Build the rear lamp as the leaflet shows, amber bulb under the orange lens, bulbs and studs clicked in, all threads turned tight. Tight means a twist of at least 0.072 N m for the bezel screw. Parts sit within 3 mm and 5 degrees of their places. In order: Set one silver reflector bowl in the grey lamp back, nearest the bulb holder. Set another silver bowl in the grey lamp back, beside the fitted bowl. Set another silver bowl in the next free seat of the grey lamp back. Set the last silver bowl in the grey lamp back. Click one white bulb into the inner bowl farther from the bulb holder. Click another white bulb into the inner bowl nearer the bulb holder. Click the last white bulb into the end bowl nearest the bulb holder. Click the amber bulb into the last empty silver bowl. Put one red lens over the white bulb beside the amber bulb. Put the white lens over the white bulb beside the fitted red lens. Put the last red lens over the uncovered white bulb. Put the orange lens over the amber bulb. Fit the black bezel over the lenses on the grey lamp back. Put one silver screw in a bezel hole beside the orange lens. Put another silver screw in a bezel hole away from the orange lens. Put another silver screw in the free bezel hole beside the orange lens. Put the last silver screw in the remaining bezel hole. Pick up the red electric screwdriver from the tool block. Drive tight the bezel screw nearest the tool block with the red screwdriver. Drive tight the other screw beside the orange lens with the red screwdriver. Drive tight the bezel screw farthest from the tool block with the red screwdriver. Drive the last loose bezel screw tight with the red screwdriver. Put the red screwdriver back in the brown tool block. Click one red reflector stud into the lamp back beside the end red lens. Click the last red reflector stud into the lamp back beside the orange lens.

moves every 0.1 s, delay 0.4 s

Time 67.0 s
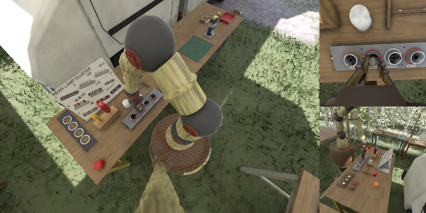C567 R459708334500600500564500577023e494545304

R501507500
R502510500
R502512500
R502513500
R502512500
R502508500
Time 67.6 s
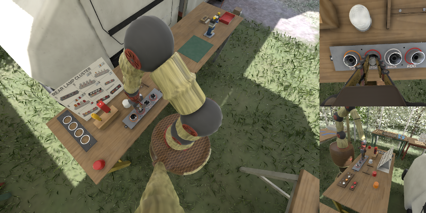C567 R458708334500600500564500577023e493545305

R502503500
R502499500
R502496500
hold
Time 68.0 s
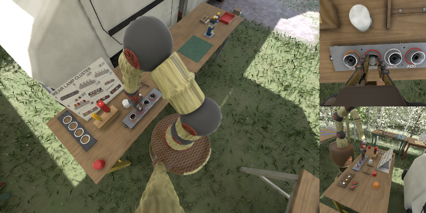C567 R458708335500600500564500577023e492545306

hold
R501496500500500500511
hold
hold
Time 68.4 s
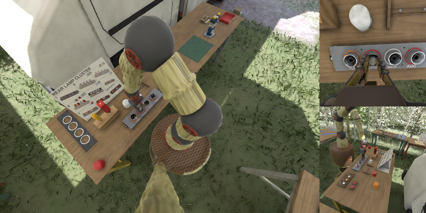C567 R459708334500600500564500577023e494545304

hold
hold
hold
hold
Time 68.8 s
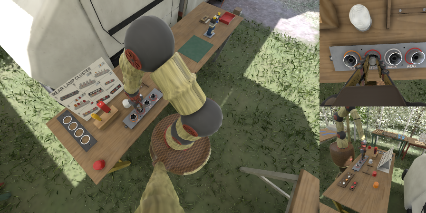C567 R459708334500600500564500577023e494545304

hold
hold
hold
R502488499
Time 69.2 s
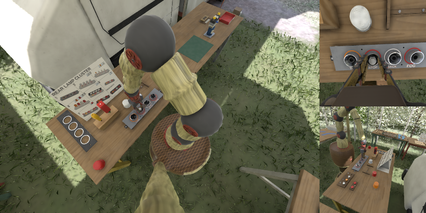C567 R459707334500600500564500577034e494544304

R504479501
R510475510
R517479519500500500503
R525485531
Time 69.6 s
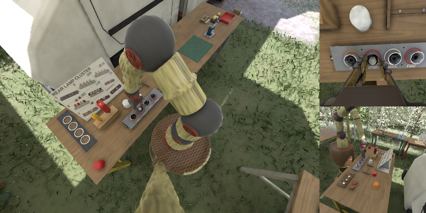C567 R459707334500600500564500577034e494544304

R532491539
R535495543
R536497543
R536498542
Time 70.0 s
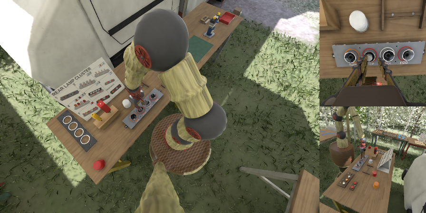C567 R462699338500600500564500577034e501540301

R536498542
R536499542
R536499543
R535499543
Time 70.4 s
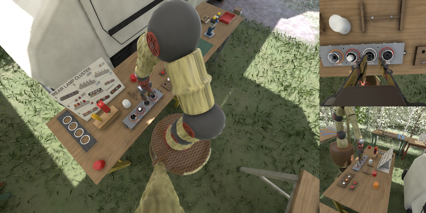C567 R475697355499600499564501577037e507540307

R535499543
R535499542
R536500542
R536501542
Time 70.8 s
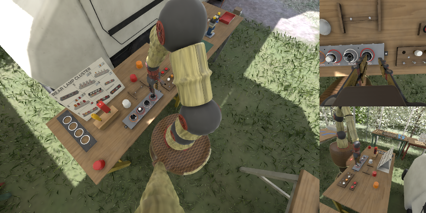C567 R490696372499600499564501577037e512542316

R534502542
R530504537
R526506531
R517508519
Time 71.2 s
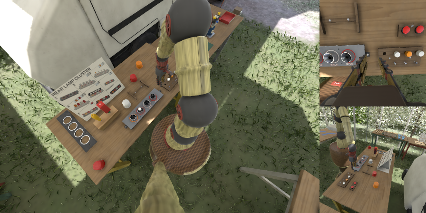C567 R504696390499600499564501577037e518545326

R508509509
R502507502
R500505499
Re499500511
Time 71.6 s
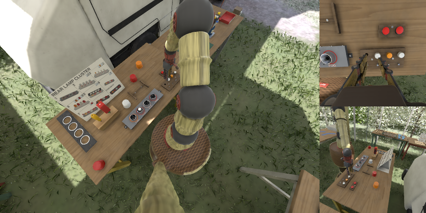C567 R517699405500600499564501577037e523551336

hold
R500499499
hold
hold
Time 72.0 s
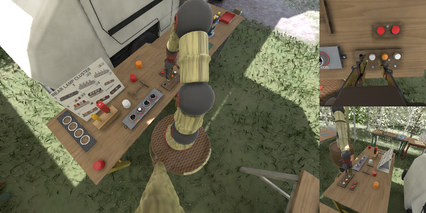C567 R519702408500600500564500577037e524554339

hold
R499498498
R498498497
hold
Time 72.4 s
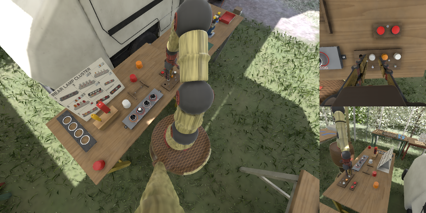C567 R519703408500600500564500577037e523553340

hold
hold
hold
hold
hold
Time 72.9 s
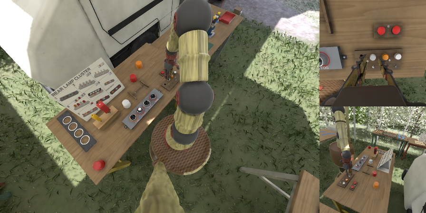C567 R518702408500600500564500577037e523553340

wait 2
R500506499
R501514499
R501517499
R500513500
R499509499
R500507498
hold
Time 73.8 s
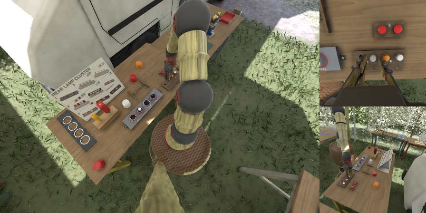C567 R519707408500600500564500577037e523555342

hold
hold
R499499499500500501463
hold
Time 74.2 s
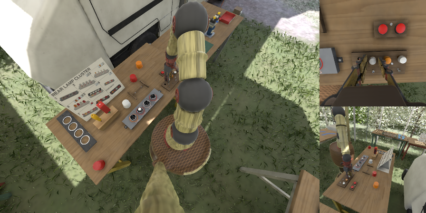C567 R519711408500600500564500577037e523558344

R500498499
hold
R500498498
hold
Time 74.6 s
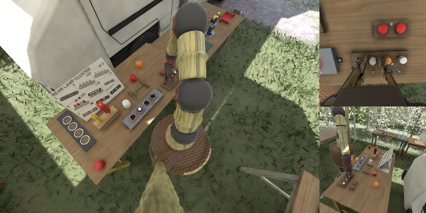C567 R519711408499600500564500577037e523558345

hold
hold
hold
hold
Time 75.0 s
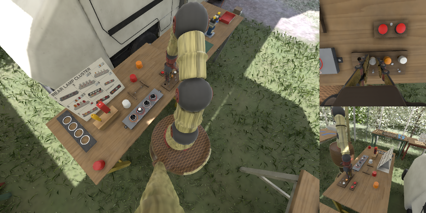C567 R519711408499600500564500577024e523558345

hold
hold
R500492499
R500484498
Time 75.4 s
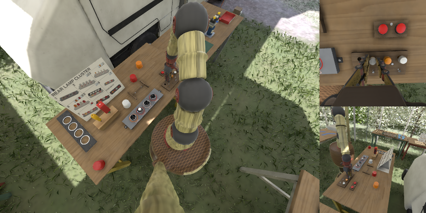C567 R519711408499600500564500577023e523558345

R497474495
R492468489
R484468479
R476472468
R470481461
R467488458499500500500
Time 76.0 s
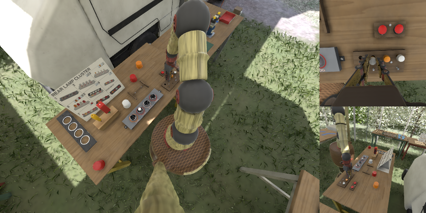C567 R518706407499600500564500577023e523555341

R467495458
R467497458
R467499457
R467499457
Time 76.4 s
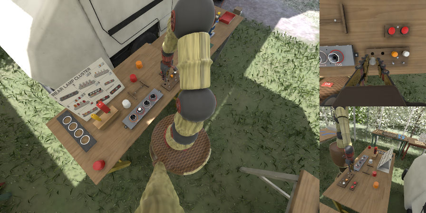C567 R509695396500600501564499577023e520546329

R466499457
R466499457
R467500458
R468502459
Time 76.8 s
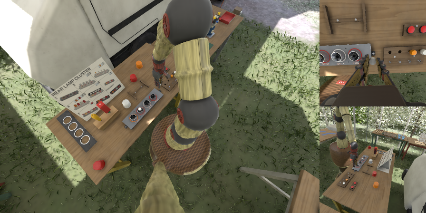C567 R496694379500600500564499577023e514541318

R472505463
R477506470
R486508481
R493509490
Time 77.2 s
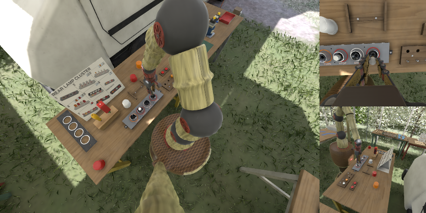C567 R482694362500600501564499577023e510539309

R499509497
R500505499
R501501500
hold
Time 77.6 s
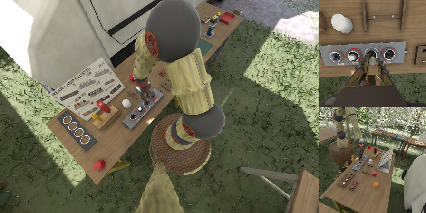C567 R472696350500600500564499577023e506539305

hold
R501499500
hold
R502500501
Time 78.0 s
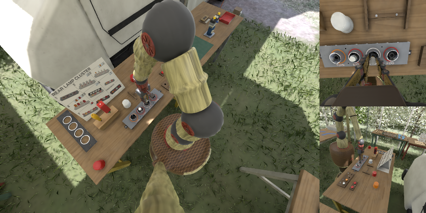C567 R471700349500600500564500577023e504540306

hold
R502499501
hold
hold
hold
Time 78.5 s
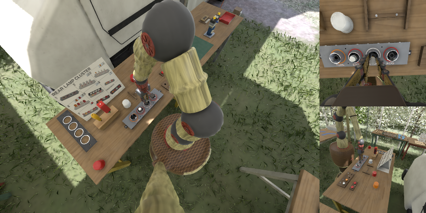C567 R471700349500600500564500577023e504540307

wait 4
R501506500
R501513500
R501514500
R501511499
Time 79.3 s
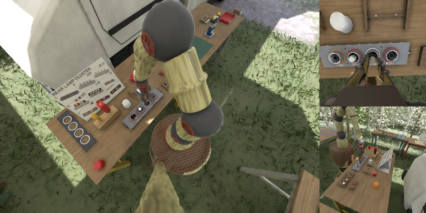C567 R471700349500600500564500577023e504540307

R502508499501500500500
R502507499
hold
hold
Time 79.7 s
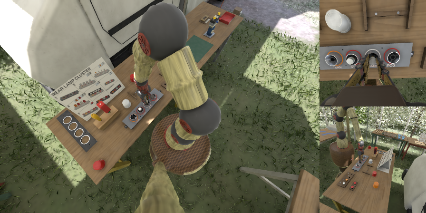C567 R471705349500600499564500577023e501543310

R501500500
hold
R501500500
R501504500
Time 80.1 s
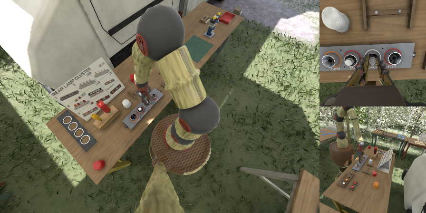C567 R471707349500600500564500577023e500544312

R501507500
R501510499
R501513499
R502513499
hold
R502508500
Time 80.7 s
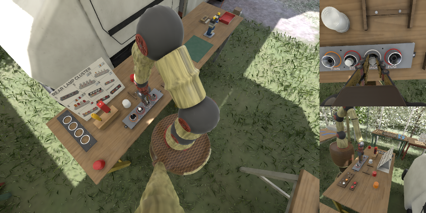C567 R471708350500600500564500577023e499545313

R502503499
R502499499
R502497500
R502496500
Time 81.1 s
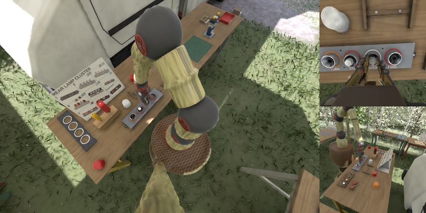C567 R470708351500600501564500577023e498545314

hold
hold
R501496500499500500511
hold
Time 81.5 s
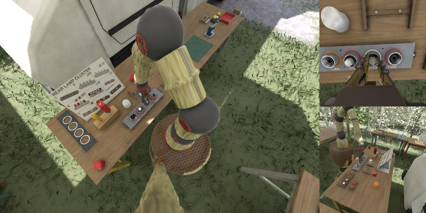C567 R471708349500600500564500577023e500545312

hold
hold
hold
hold
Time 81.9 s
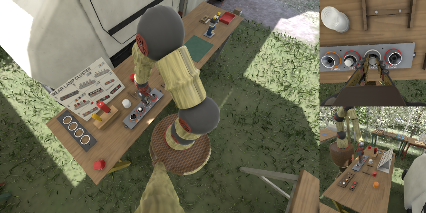C567 R472708349500600500564500577023e500544312

hold
hold
R502488499
R504478501
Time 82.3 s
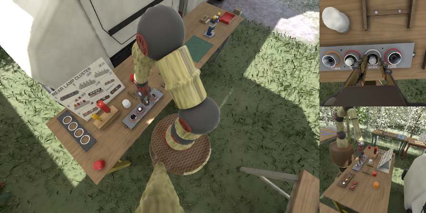C567 R471707349500600500564500577034e500544312

R510475511
R519480521
R528486534
R534491541
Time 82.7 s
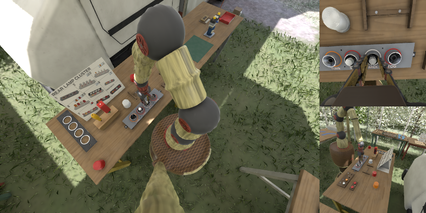C567 R472706349500600500564500577034e501543311

R537495544
R537497544
R537498543
R537499543
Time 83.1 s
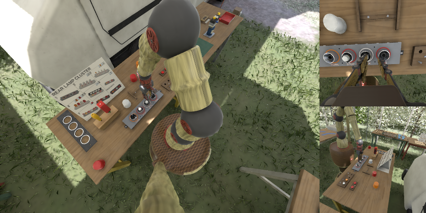C567 R478697358499600500564501577034e507540310

R537499544
R537499544
R537499544
R536500544
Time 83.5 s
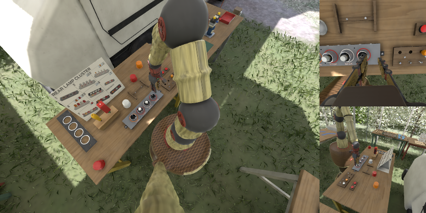C567 R493696376499600499564501577034e513542318

R536500543
R536499544
R536500543
R535501542
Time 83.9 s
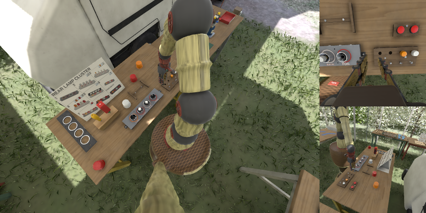C567 R508696394499600499564501577034e519546329

R532504539
R528506533
R518509521
R509510510
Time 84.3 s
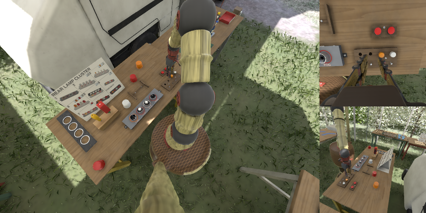C567 R523696412499600499564501577034e526552339

R502508503
R500504500
R499502498
hold
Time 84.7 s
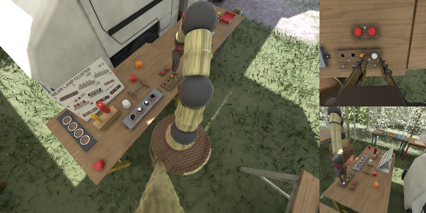C567 R534700426499600499564501577034e531559348

hold
hold
hold
hold
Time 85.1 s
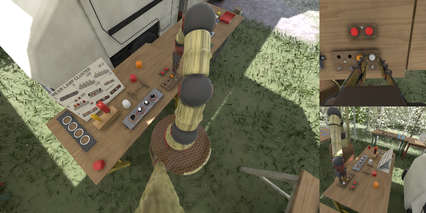C567 R535702427500600500564500577034e531561350

R499497497
hold
hold
hold
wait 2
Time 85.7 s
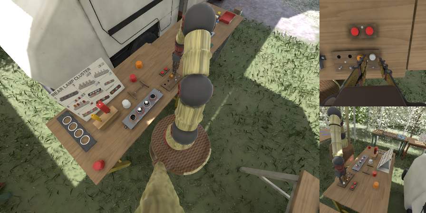C567 R534702427500600500564500577034e531561350

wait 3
R499506499
R499514499
R499517499
R500513500
R500510499
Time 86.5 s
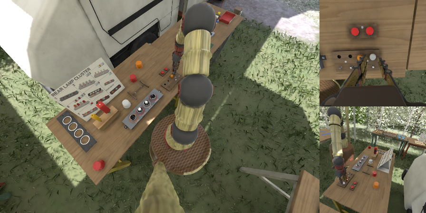C567 R534702427500600500564500577034e531561350

R500507498
R500503499
hold
Re499499505
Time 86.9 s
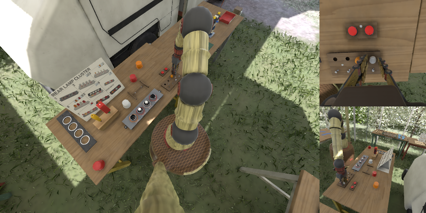C567 R534710427500600499564500577034e531565353

R500498499500500500466
hold
hold
hold
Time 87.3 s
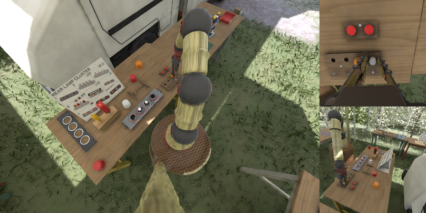C567 R534712427500600500564500577034e531566354

hold
hold
hold
hold
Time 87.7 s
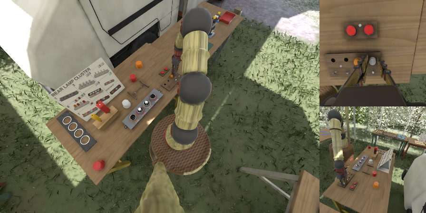C567 R534712427500600500564500577027e531566354

hold
hold
R499491498
R499482497
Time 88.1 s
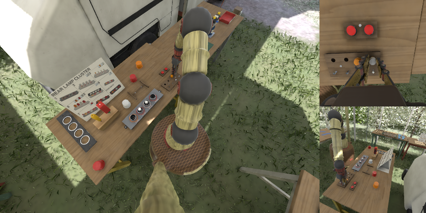C567 R534712427500600500564500577023e531566354

R496472494
R491467488
R482468476
R473474465
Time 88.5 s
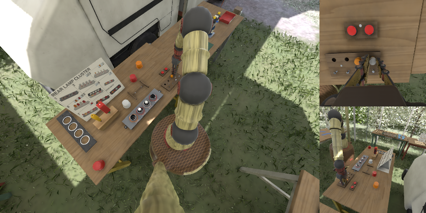C567 R534710427500600500564500577023e531565354

R468483459
R466489457
R466496456
R466498456
